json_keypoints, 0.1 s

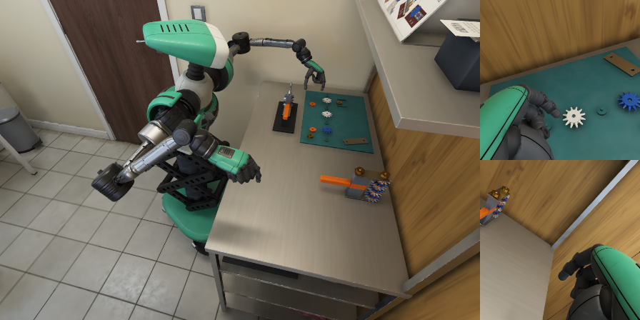R 413 -404 253, 31 1 -95, 95 0 31, 39, tips 15 10 125, 16 84 126, 7 44 74, -10 40 66, -21 39 59. L 556 374 153, 5 -39 -92, -99 -17 2, 46, tips 15 -6 125, 15 -89 126, 6 -44 75, -10 -40 66, -21 -39 59. Base. Camera 542 -860 815, -21 67 -71, 96 30 -1
{"right": {"points": [375.9, -405.5, 367.3, 385.0, -404.4, 244.0, 441.4, -404.4, 262.5], "thumb": [15.0, 9.6, 124.5], "index": [15.5, 84.1, 125.7], "middle": [6.5, 43.8, 73.8], "ring": [-9.9, 39.8, 66.0], "little": [-21.2, 39.4, 59.2]}, "left": {"points": [549.7, 421.0, 262.6, 523.6, 368.2, 153.0, 588.2, 379.2, 152.0], "thumb": [15.0, -5.7, 124.8], "index": [15.4, -88.9, 125.8], "middle": [6.1, -43.6, 74.5], "ring": [-9.7, -40.4, 65.7], "little": [-21.4, -38.9, 59.2]}, "base": [0.0, 0.0, 0.000]}

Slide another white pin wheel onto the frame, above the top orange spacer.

{"right": {"points": [376.3, -405.6, 367.3, 385.2, -404.4, 244.0, 441.8, -404.3, 262.5], "thumb": [15.0, 9.7, 124.6], "index": [15.6, 84.3, 125.7], "middle": [6.5, 43.8, 73.9], "ring": [-9.9, 39.9, 65.6], "little": [-21.0, 39.3, 59.2]}, "left": {"points": [600.8, 424.1, 227.4, 569.7, 373.9, 118.4, 632.1, 374.6, 118.2], "thumb": [15.0, -4.7, 124.8], "index": [15.4, -87.9, 125.8], "middle": [6.1, -43.6, 73.5], "ring": [-9.7, -40.4, 66.7], "little": [-21.4, -38.8, 60.2]}}
